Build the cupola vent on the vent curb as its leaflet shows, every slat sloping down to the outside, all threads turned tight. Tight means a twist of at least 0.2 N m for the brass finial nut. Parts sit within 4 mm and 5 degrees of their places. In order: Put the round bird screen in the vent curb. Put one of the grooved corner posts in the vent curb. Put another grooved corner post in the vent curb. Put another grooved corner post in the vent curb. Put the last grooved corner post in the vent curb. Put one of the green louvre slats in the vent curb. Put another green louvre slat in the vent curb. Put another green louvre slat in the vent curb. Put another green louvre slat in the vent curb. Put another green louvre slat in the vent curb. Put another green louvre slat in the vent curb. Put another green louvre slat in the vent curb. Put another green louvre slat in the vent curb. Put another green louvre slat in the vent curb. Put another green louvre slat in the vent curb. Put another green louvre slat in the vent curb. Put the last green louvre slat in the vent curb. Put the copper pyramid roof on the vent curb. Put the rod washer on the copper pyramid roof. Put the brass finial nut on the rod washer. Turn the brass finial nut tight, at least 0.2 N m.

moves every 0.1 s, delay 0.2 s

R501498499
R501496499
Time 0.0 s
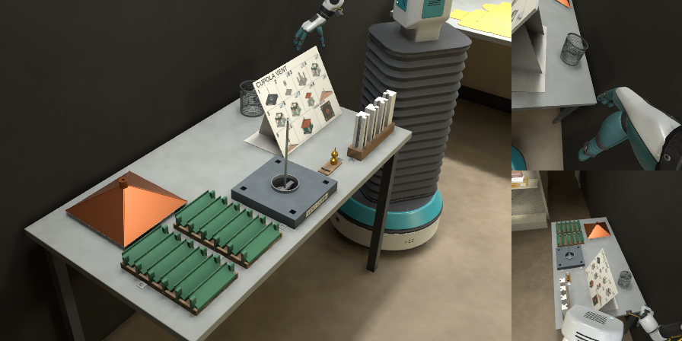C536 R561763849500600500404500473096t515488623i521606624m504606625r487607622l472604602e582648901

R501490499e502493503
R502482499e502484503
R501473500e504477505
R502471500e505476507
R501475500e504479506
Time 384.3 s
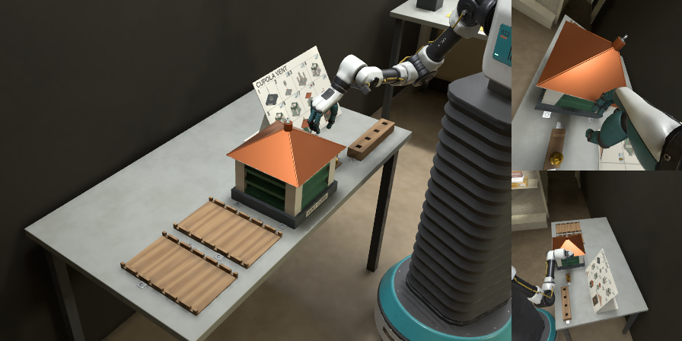C536 R564765680497600503415499447034t515522624i524571625m506571625r490540566l479539559e652727734

R523532516498495498500t500501500i500500501m501500500r500500501l500500501
R513527509499497499500t500499500i500501500
R506519503m500501501r500500501
R502512500
R500505499
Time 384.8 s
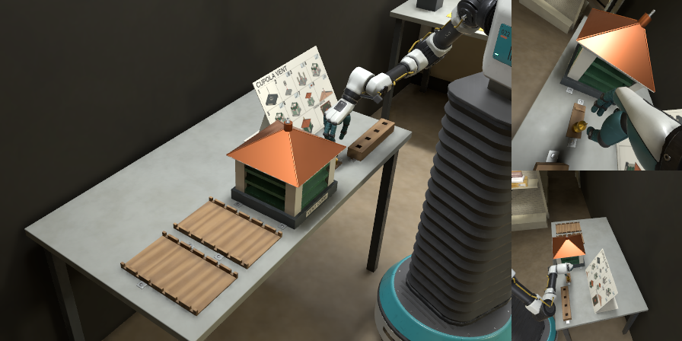C536 R574780687500600500420500440030t515525624i524570625m507570625r490540566l478539560e660721745

R499502499
hold
R500499499
hold
hold
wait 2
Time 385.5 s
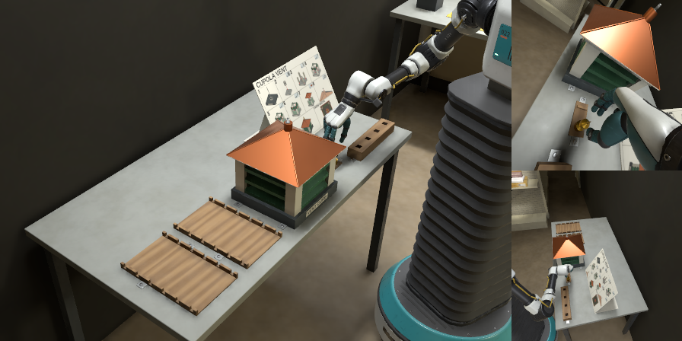C536 R575783688500600500420500440032t515524624i524570625m506570626r490540566l478539560e662723743

hold
R499499498
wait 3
R499503499500499500500
R499508500
R499513500
R500517499
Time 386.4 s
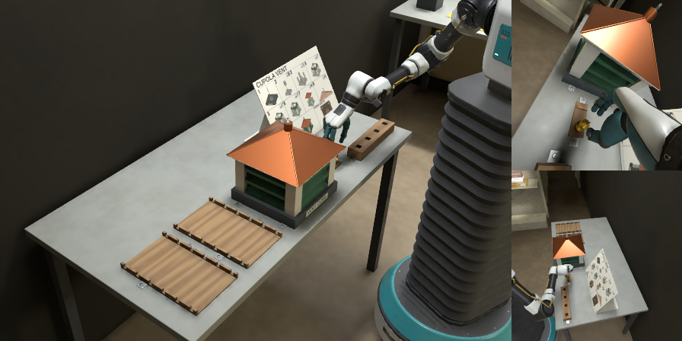C536 R574784687500600500421500439032t515524624i524570625m506570626r490540566l478539560e662724742

R500517499
R500515499
R500511499
R500508499
hold
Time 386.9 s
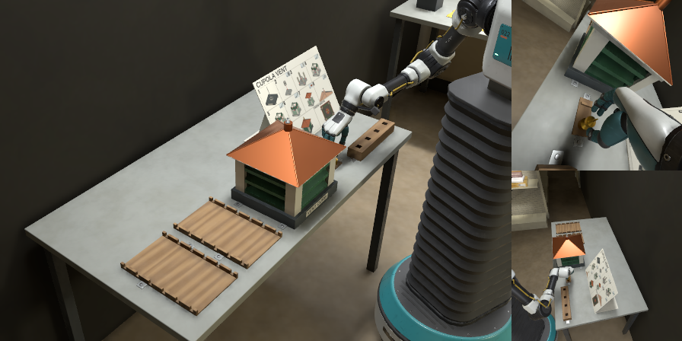C536 R574793688500600500421500439032t515524624i524570625m506570626r490540566l478539560e663729736

R500500499
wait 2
Rt500505500i500496500m500494500
hold
Ri500496500
Rt500504500i500496500m500494499
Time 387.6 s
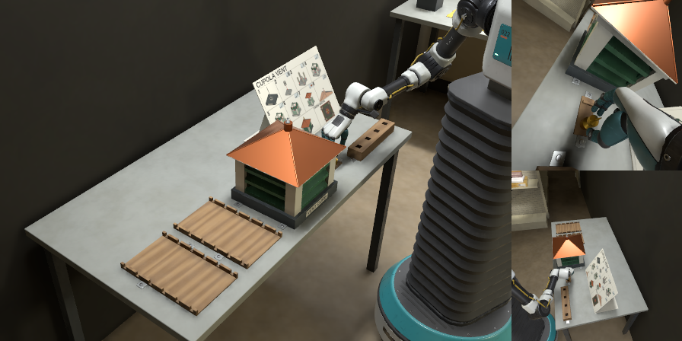C536 R574794688500600500421500439031t515524624i524570625m506569626r490540566l478539560e663729735

Rt500499500i500496500m500494500
Ri500496500
Ri500496500m500501500
Ri500496500
Ri500495500m500502499
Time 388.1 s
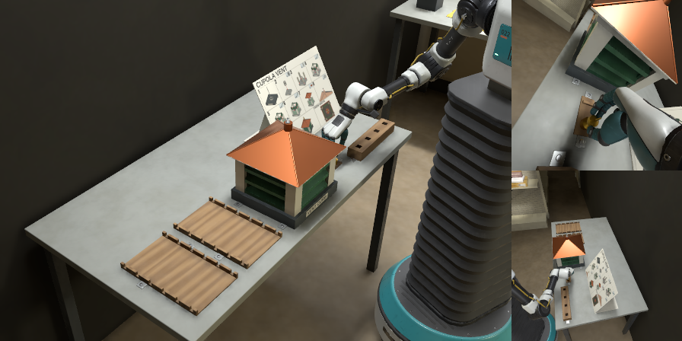C536 R574794688500600500421500439021t515526624i524562625m506561626r490540566l478539560e663729735

Rt500504499i499499499m500496499
Rt501510498i499497498m500493498r500500497l501500498
hold
R501496499t501510498i499495499r500500497l501500497
R501490499t501511498m500494498r500500497l501500497
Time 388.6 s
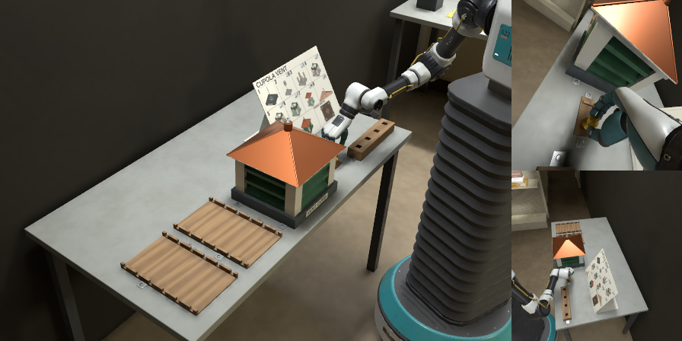C536 R574794688500600500421500439019t515528624i524561625m506561625r490540565l479539559e663729735

R501483499r500500497
R500479499t501512497i499494498m500493498r500500497l500500498
R500482499i499493498r500500497l500500498
R500489499t501514496m499492497l500500498
Rt501516495i499492497m499491496r500501497l500501498
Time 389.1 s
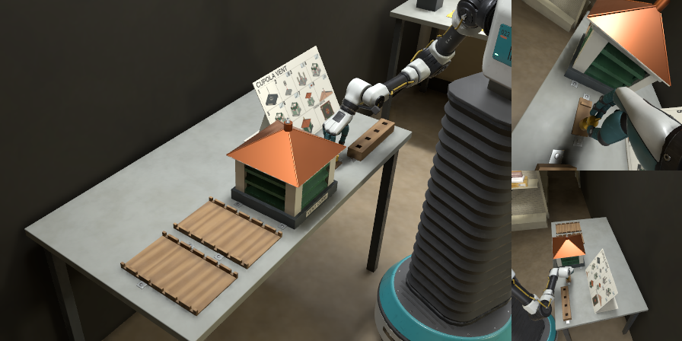C536 R574789688500600500421500439018t515528624i524561625m507561625r490540561l479539555e663727739

Rt501517495l500501498
hold
R499497498r500501499l500501498
R496492495501498499500
R490484492502495498500
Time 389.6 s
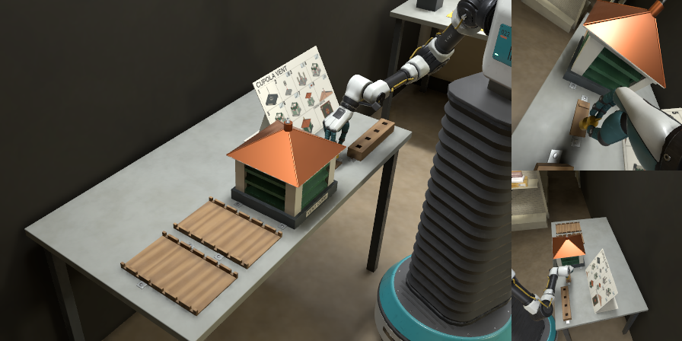C536 R574787688500600500421500439017t515529624i524560625m506560626r490541557l479540552e662725740

R482470486503491498500r499501499l500501500
R476459481504488497500
R472450477504485496500
R471447477504484496500
R472445477503483497500
